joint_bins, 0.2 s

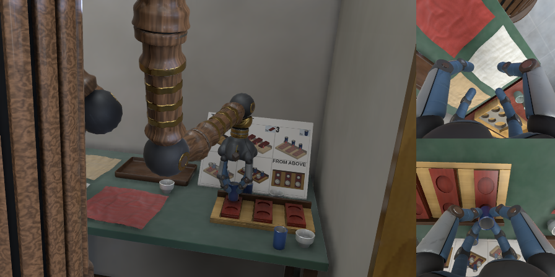R joints -28 14 38 93 -9 -104 -68, 625 -268 85, 0 0 -100, 55 84 0, 33, tips 0 -24 179, 26 0 179, 0 28 179, -25 0 179. L joints -73 42 110 129 -40 -107 -46, 449 301 199, 0 -1 -100, -98 -18 0, 79, tips 0 50 179, 49 0 179, 0 -49 179, -49 0 179. Torso joints 559. Base. Camera -587 -576 617, 91 31 -28, 34 -94 6

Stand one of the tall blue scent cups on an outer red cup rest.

128 128 128 127 128 130 128 24 128 128 128 128 128 128 128 128 128 128 128 128 128 128 128 128 128 128 128 104 128 128 128 128 128 128 128 128 128 128 128 128 128 128 128 128
